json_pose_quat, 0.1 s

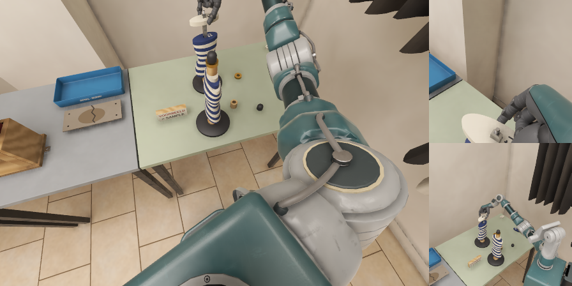R 677 -390 307, -3 48 -88, 100 7 0, 24, tips 15 20 124, 15 73 126, 7 45 63, -10 43 56, -22 41 51. Base. Head -34 63. Camera 106 -40 652, 37 -25 -89, -57 -82 0
{"arm": {"position": [0.677, -0.390, 0.307], "rotation": [0.181, -0.661, -0.708, -0.171], "gripper": 0.024, "thumb": [0.015, 0.020, 0.124], "index": [0.015, 0.073, 0.126], "middle": [0.007, 0.045, 0.063], "ring": [-0.010, 0.043, 0.056], "little": [-0.022, 0.041, 0.051]}, "base": [0.000, 0.000, 0.000], "head": [-0.601, 1.101]}

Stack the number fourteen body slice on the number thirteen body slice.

{"arm": {"position": [0.677, -0.390, 0.280], "rotation": [0.181, -0.660, -0.708, -0.171], "gripper": 0.009, "thumb": [0.015, 0.038, 0.120], "index": [0.017, 0.054, 0.120], "ring": [-0.010, 0.042, 0.056], "little": [-0.021, 0.041, 0.052]}}
